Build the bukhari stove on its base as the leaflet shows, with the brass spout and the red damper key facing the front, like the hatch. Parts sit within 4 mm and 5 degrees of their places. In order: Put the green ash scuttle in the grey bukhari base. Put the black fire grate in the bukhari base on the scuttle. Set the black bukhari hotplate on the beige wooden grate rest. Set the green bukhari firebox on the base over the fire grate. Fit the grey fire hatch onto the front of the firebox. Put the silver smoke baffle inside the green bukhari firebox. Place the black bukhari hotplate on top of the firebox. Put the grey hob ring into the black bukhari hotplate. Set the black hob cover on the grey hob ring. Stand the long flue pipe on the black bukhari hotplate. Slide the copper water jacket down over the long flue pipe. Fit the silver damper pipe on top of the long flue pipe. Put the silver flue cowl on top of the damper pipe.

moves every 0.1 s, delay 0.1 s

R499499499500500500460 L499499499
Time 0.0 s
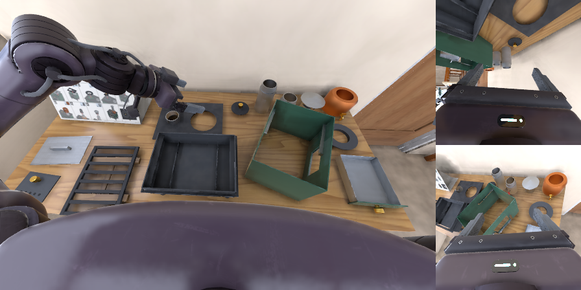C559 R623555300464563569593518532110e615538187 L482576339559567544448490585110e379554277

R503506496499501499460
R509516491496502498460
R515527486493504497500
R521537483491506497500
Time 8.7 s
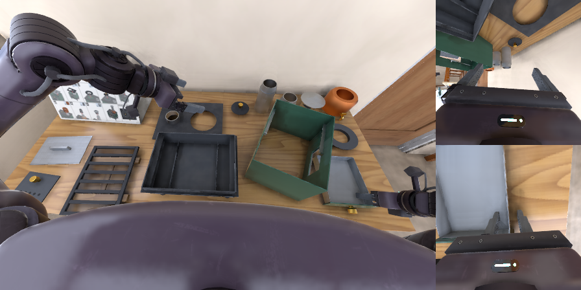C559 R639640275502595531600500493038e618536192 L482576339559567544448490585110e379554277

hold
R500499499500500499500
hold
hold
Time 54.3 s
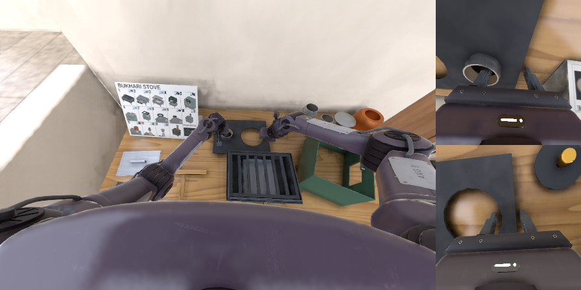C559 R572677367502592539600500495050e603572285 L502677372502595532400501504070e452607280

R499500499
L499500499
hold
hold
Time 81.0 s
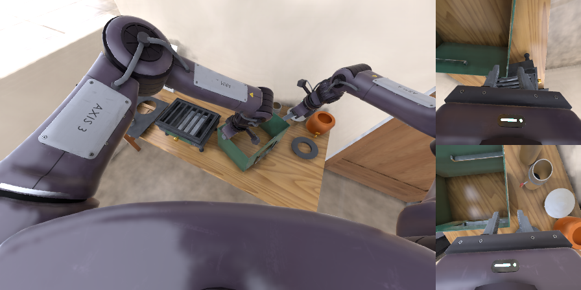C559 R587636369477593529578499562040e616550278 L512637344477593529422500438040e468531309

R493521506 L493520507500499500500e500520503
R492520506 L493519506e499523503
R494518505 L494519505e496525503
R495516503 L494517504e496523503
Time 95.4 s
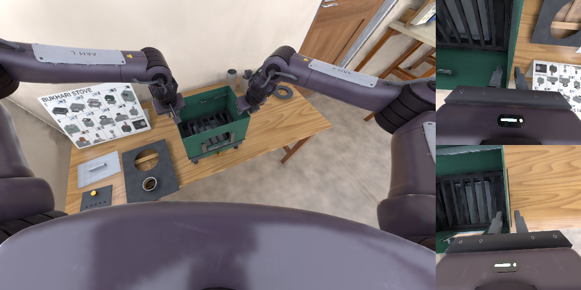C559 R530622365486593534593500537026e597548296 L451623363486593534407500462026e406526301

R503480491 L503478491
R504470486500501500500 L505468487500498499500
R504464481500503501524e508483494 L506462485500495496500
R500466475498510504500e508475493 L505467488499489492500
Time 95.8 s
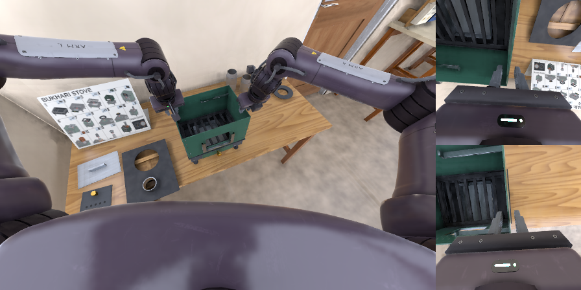C559 R531615362486593534593500537026e599544294 L452615359487593534408501461026e404523298

R494474467496517508500e505472493 L503480493498482487500
R490481464494522509500e506475492 L501488497497478485500
R488486462494524510500e502479494 L501489499497477484500
R489491461494524510500e503485494 L502490499497477484500
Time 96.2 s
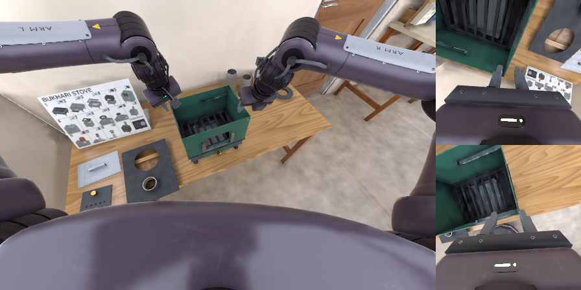C559 R529603349485593534598511514050e603533290 L454604357495595530422515440026e399521294

R489494460493524510500e502489495 L502490498498477484500
R488497460493524510500e499489497 L502489498498478484500
R488499460493524509500e499489498 L502489498497478484500
R488501460493525509500e499494500 L503490499497478484500
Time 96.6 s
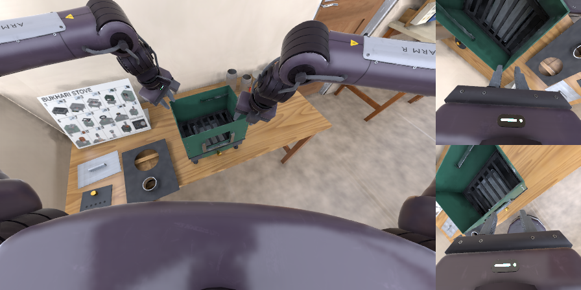C559 R523600332482593531594526476050e605527287 L455600356510596526453528416026e393524290

R489502460493525509500 L503490499498477484500
R490508465493524509500 L502489500498477484500
R492517471493524509500 L502489500498478484500
R493525477492525508500 L503489499498478484500
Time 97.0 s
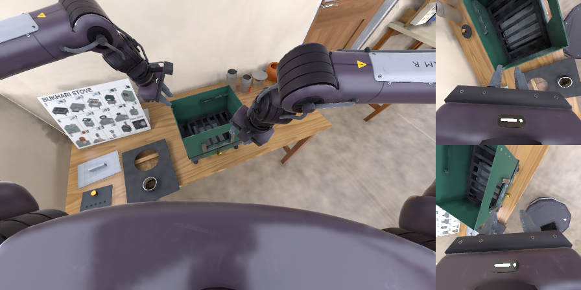C559 R518602316481594529573533441050e604526288 L456595357524593529493531405026e387528284

R495531482492525508500 L502488500498478484500e489506486
R496535485492524508500 L502488500497478483500
R497536486492524508500e499523505 L502487500497478483500
R498537487493524507500 L500490498496479484500
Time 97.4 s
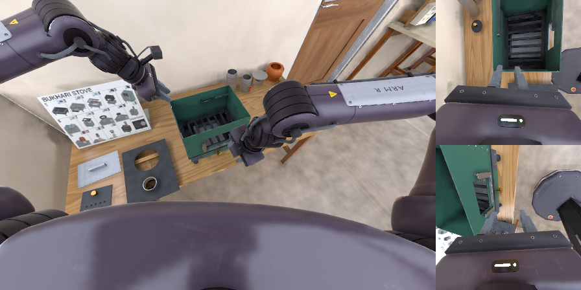C559 R516615307479595525541532414050e602535292 L456590357536587535533524409026e381532278

R498537488493524507500 L498493496494480484500
R498537489492524508500e504535497 L498496495494484486500
R498537489492525508500 L499497495495489490500
R498537488492525507500 L500498496497494494500
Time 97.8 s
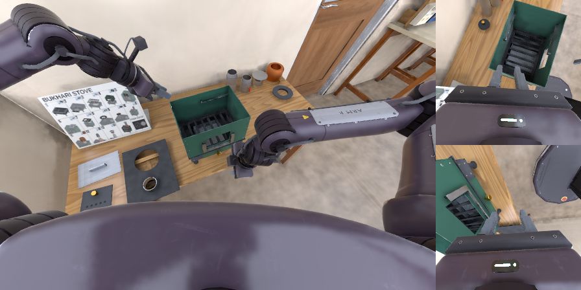C559 R514632303477595522503523403050e602548293 L456587356544580540562505422026e377536271

R497537489493524507500
R497538489493523508500
R497536489493522508500
R498530490494518506500
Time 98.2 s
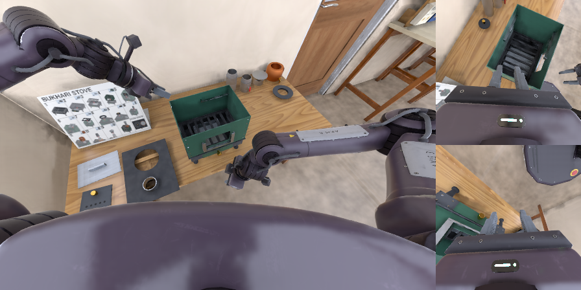C559 R512649298474594520464510407050e603562290 L455587355546579541567499425026e376537269

R499522493496514504500e501514493
R500512496498508503500e501505496
Re501501498
hold
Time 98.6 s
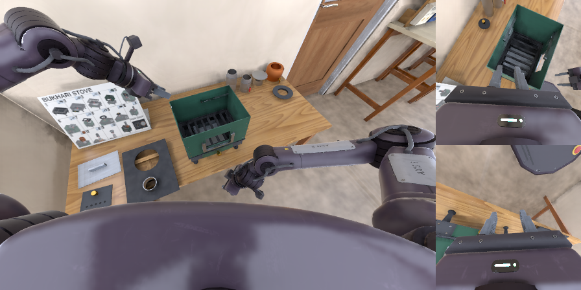C559 R511660295472594520444501417050e603569287 L455587356546579541567500425026e376537269

R500499499
R500499499500500500500
B500502504
B501506512
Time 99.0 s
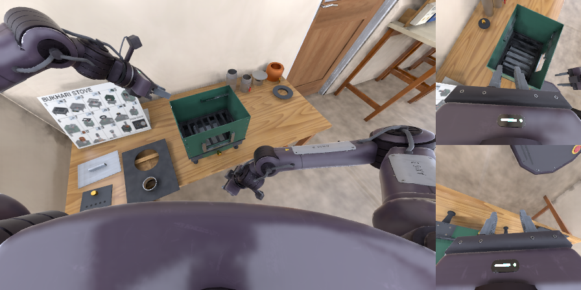C559 R511660295472594519444500417050e604569286 L455587355546579541567500425026e376537270

B502512522
B503519532
B503524542
B504528551
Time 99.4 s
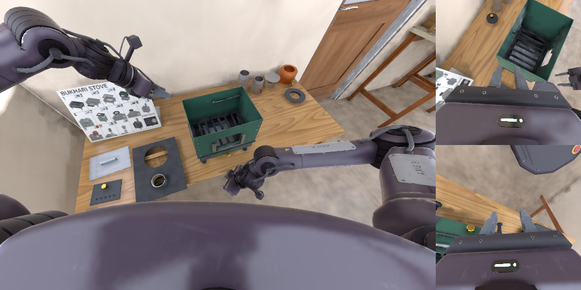C559 R511660295471594519444500417050e605569284 L455587356546579541567500425026e377537271

B504532559
B504536565
B504539570
B504541574
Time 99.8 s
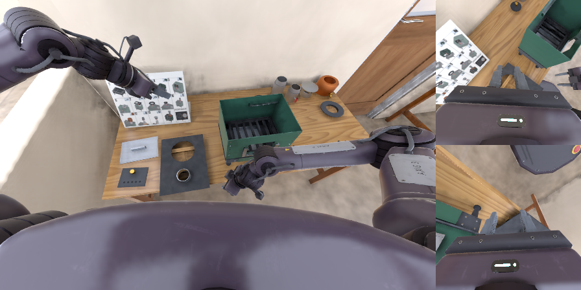C559 R511660295472594519444500417050e607569283 L455587355546579540567500425026e379537272

B504543577
B504543578
B504542576
B504541574
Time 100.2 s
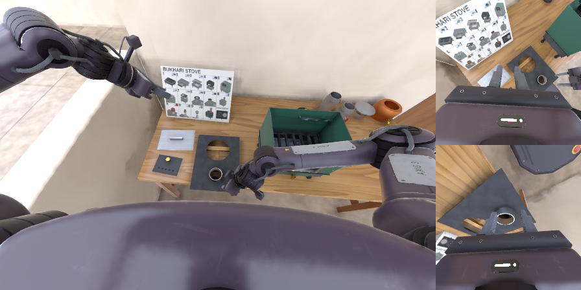C559 R512660295472594519444500417050e608569282 L455587355546579540567499425026e380537272

B504539570
B504537566
B504533560
B503528552
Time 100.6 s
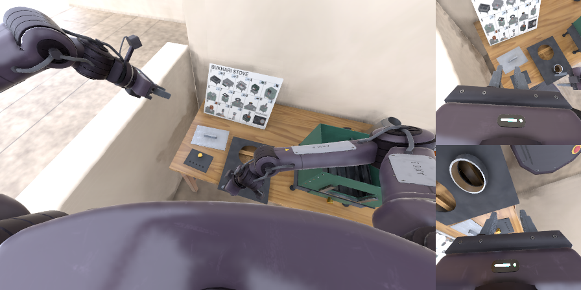C559 R512660295472594519444500417050e607569283 L455587355546579540566499425026e380537271

B503524544
B503519534
B502513524
B501507513
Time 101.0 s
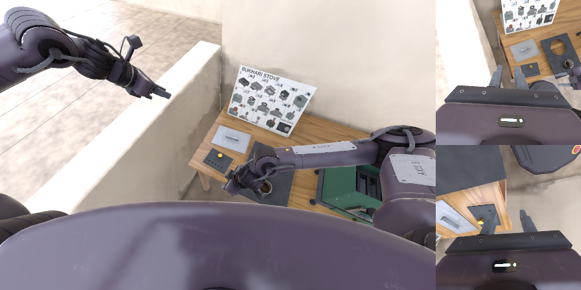C559 R512660295472594519444500417050e606569285 L456587355546579541566499425026e378537270

hold
R502500499
hold
hold
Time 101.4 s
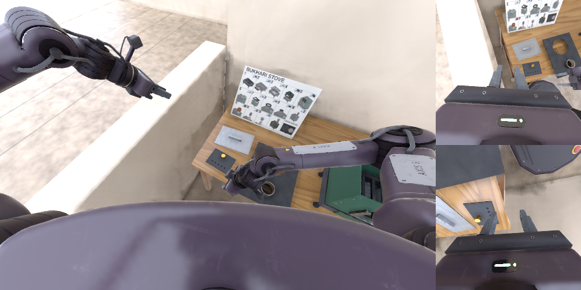C559 R512660295472594519444500417050e604569286 L456587355546579541566500425026e376537270

hold
hold
hold
hold
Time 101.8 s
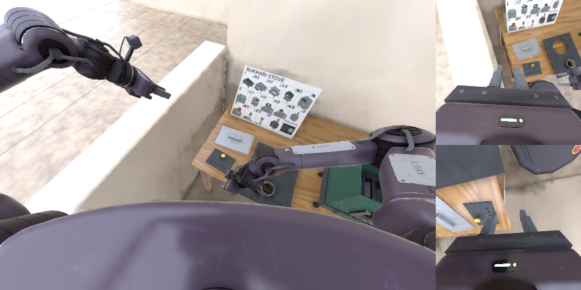C559 R512660295472594519444500417050e604569286 L455587355546579541567499425026e376537269

R501501510
R501503522
R501505532
R501507540
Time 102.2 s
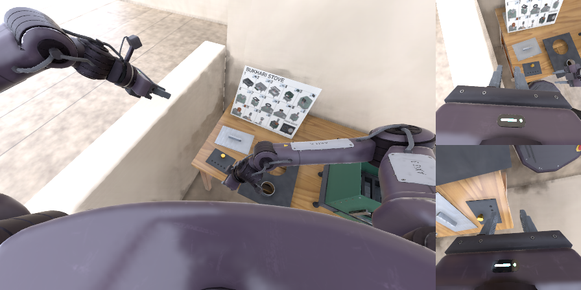C559 R512661302472594519444500417050e603569287 L455587356546579541567500425026e376537269

R501507544e490497509
R501507544e488495511
R502507544500499501500
R502507540
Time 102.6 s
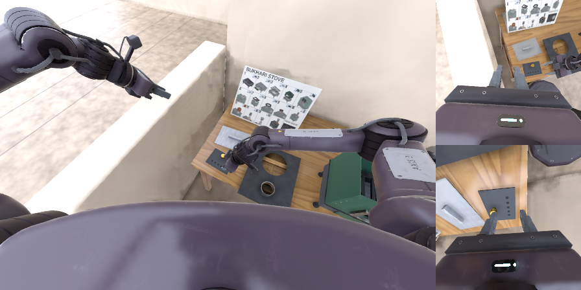C559 R512665321472594519445500417050e599568291 L455587355546579541567500425026e376537269

R501504530
R501502519
R501501510
hold
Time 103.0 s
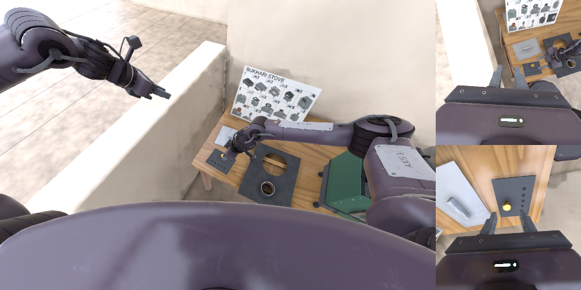C559 R512667334471594518445499416050e595568293 L455587355546579541567499425026e376537269

hold
hold
R498510501
R495521503
R493525503500501499500e482512505
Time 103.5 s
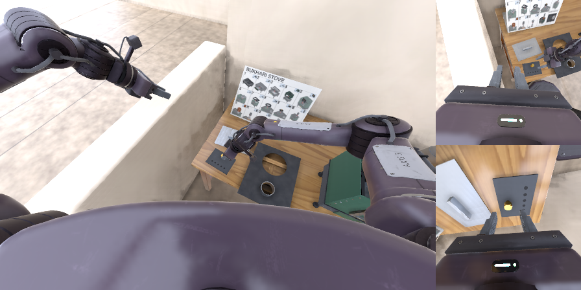C559 R512669335471594519445500416050e593569294 L455587355546579541567500425026e376537269

R493524504e481511505
R494521503501500500500e485511502
R496516502
R498509501
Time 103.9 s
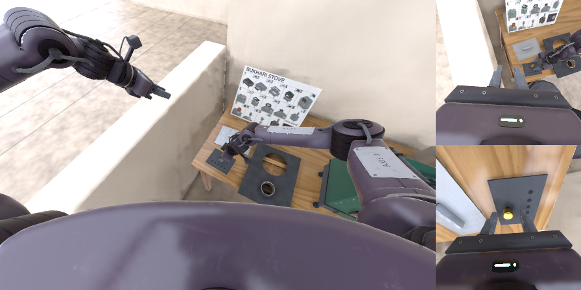C559 R509680336472594519445500417050e587574295 L455587355546579541567499425026e376537269

hold
hold
R501499499500500500462
hold
hold
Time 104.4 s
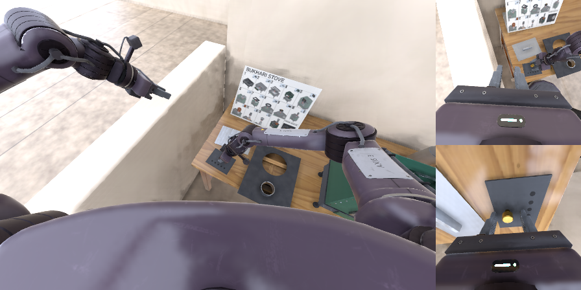C559 R508682337472594519445500417050e585576295 L455587355546579541566500425026e376537269

hold
hold
R501500499
hold
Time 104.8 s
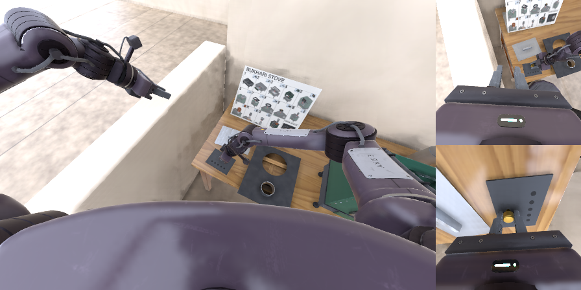C559 R508682337472594519445500417023e585576295 L455587355546579541567500425026e376537269

hold
R501490499
R501478499501500500500
R499465500505498501500
R499457499508495501500e517478501
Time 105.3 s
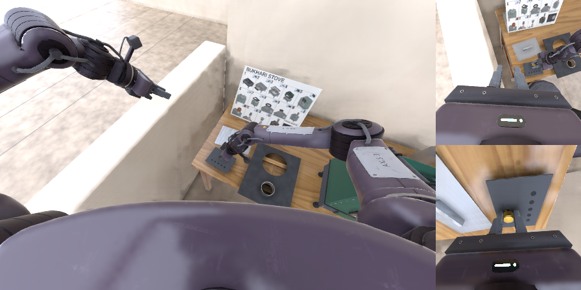C559 R508676337472594521445502416023e587574295 L455587355546579540566499425026e376537269

R499451499510494501500
R498450499511494501500
R498449499512493501500
R499450499513493501500e516478495
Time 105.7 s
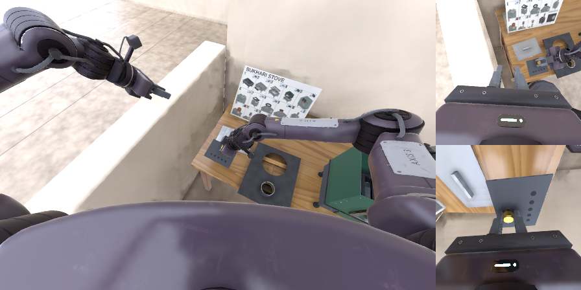C559 R507654337468589533453515413023e595564294 L455587355546579541566499425026e376537269

R499450499513494501500e515477495
R498450498512494500500e512478496
R498450498512494499500
R498449499513494499500
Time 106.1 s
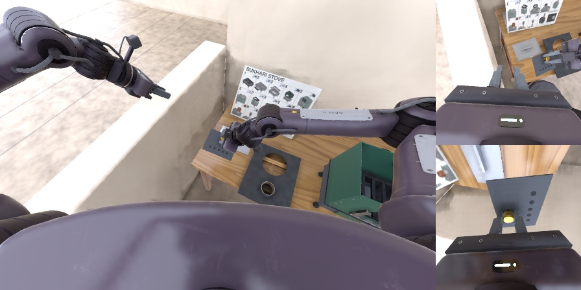C559 R506632337465581546462532414023e602554292 L455587355546579540566499425026e376537269

R499449499513495499500
R499450498513495499500e507478496
R499449498514495498500
R498449498514496498500
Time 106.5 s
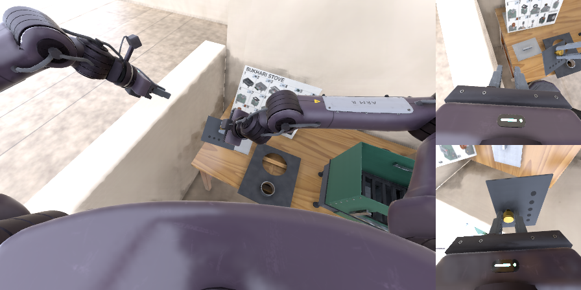C559 R506610336462571559470550419023e606545289 L455587355546579541566499425026e376537269

R498451497513496498500
R499455498512496497500e501480496
R500464498509497498500e500483498
R499476498506498499500e500489498
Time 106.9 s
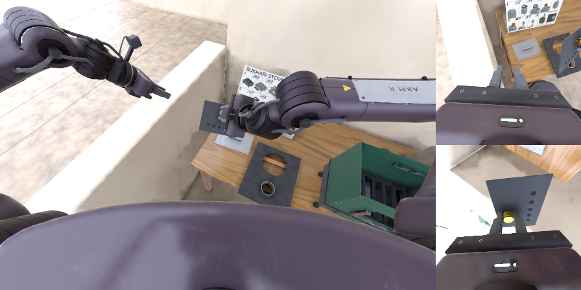C559 R505589336461561569477566429023e607536288 L455587355546579541566500425026e376537269

R500487498504499500500
hold
hold
hold
B500499498
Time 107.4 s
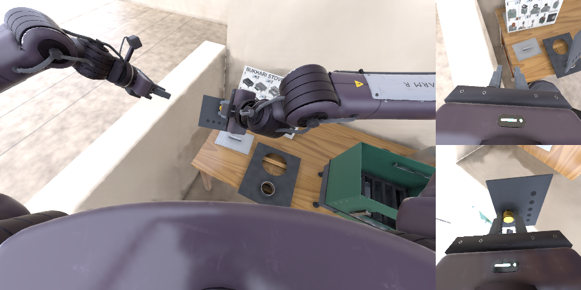C559 R505585335460558571478569431023e607533287 L455587355546579541567499425026e376537269

B499495490
B498489480
B497482469
B495477460
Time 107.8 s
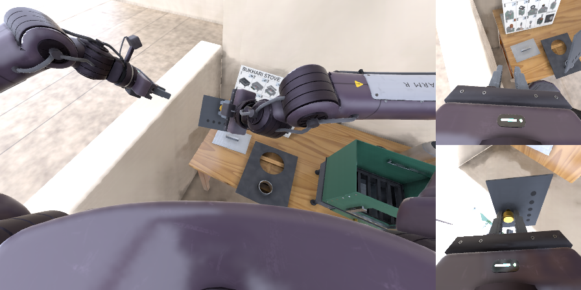C559 R505585335461558571478569431023e609533287 L456587355546579540567499425026e378537269

B494472451
R501498498 B493468443
B492465436
B491462431
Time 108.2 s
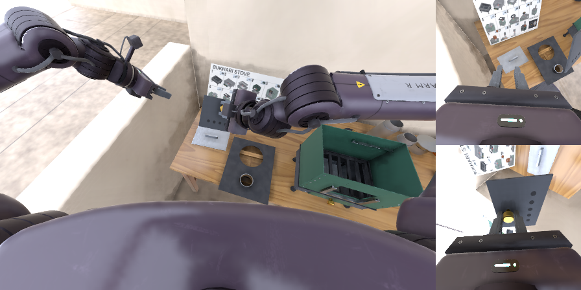C559 R505585335460558571478569431023e608533287 L456587355546579540566500425026e377537269

B490460427
B490458424
B490458423
B490458423
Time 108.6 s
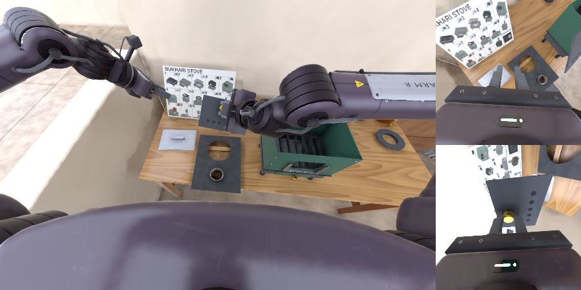C559 R505585335460558571478569431023e607533287 L455587355546579540566499425026e376537269

B490459426
B490460429
B491463432
B492466438
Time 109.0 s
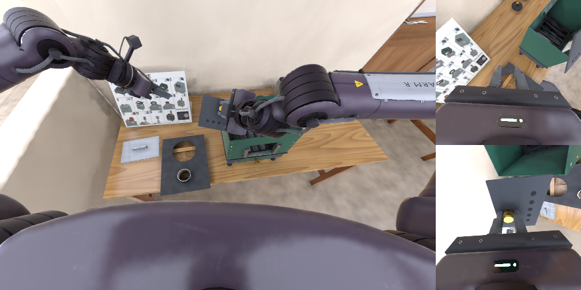C559 R504585335460558571478569431023e607533287 L455587355546579540566499425026e376537269

B493470446
B495474454
B496480463
B497485473
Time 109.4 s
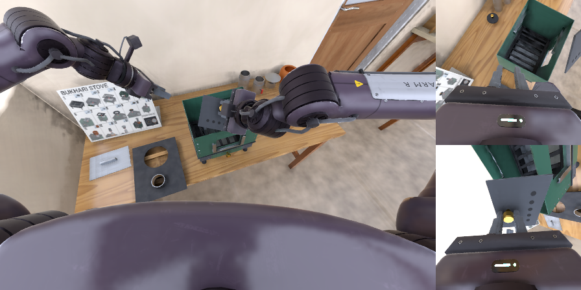C559 R504585335460558571478569431023e606533287 L455587355546579541567500425026e375537269

B498491484
B499497494
hold
hold
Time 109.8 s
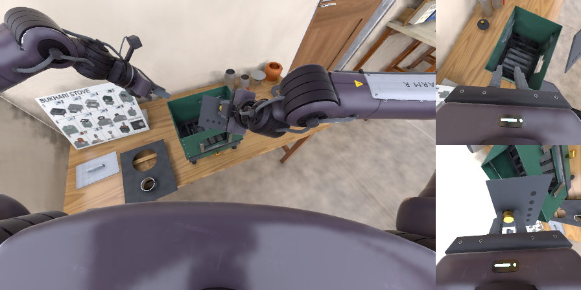C559 R504585336460558571478569431023e606533287 L455587355546579541567500425026e375537269

hold
hold
hold
hold
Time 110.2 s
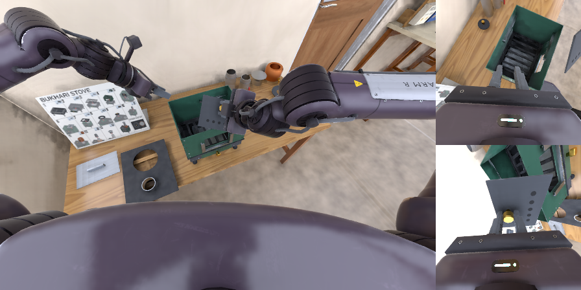C559 R505585336460558571478569431023e607533287 L455587355546579541567499425026e376537269

hold
hold
R493501497500496498500
R488505496500492496500
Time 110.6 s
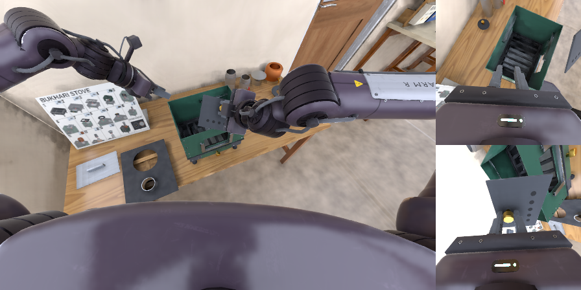C559 R505585336460558571478569431023e607533287 L455587355546579541566500425026e376537269

R496510498501487497500
R507514499502484498500
R513514497504483499500
R509513493506482500500
